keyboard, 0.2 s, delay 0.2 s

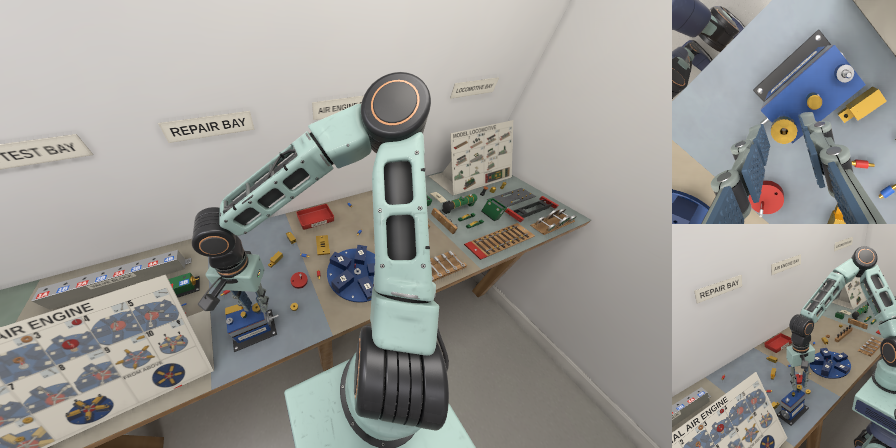R -215 571 269, 0 100 0, -100 0 6, 33. Base. Camera 714, 0 71 70, 100 0 0

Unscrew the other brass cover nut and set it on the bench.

> a1 e23 l1
